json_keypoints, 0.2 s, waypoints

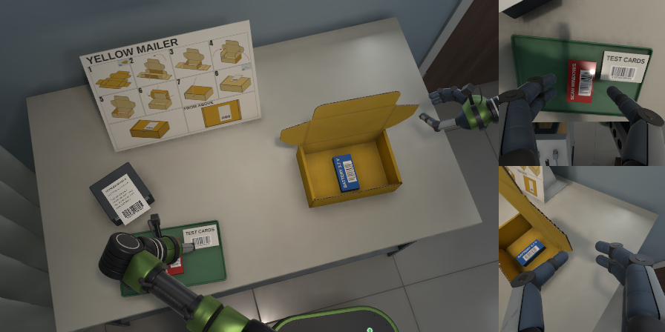R 653 -229 983, 51 57 -65, 74 -67 -1, 40, tips 0 -29 145, 12 28 147, -12 28 146. L 405 467 872, 17 1 -99, 2 -100 0, 75, tips 0 47 146, 12 -46 147, -12 -46 147. Base. Camera 158 316 2144, 33 -6 -94, -14 -99 1
{"right": {"points": [592.3, -297.1, 1060.4, 631.1, -208.5, 983.1, 675.8, -249.0, 982.8], "thumb": [0.0, -29.2, 145.4], "index": [11.5, 28.0, 146.6], "middle": [-11.5, 28.3, 146.4]}, "left": {"points": [385.5, 466.1, 990.8, 406.5, 419.2, 872.3, 404.2, 514.7, 872.6], "thumb": [0.0, 46.9, 145.6], "index": [11.5, -45.7, 147.0], "middle": [-11.5, -45.7, 146.7]}, "base": [0.0, 0.0, 0.000]}

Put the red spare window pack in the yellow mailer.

{"right": {"points": [592.5, -297.8, 1060.1, 631.5, -209.4, 982.7, 676.3, -250.3, 982.4], "thumb": [0.0, -29.1, 145.6], "index": [11.5, 27.9, 146.6], "middle": [-11.5, 28.3, 146.7]}, "left": {"points": [385.1, 469.3, 986.8, 405.1, 422.2, 868.2, 403.1, 517.4, 868.4], "thumb": [0.0, 47.1, 145.6], "index": [11.5, -45.1, 147.0], "middle": [-11.5, -45.1, 146.7]}, "base": [-0.1, 0.4, 0.000]}
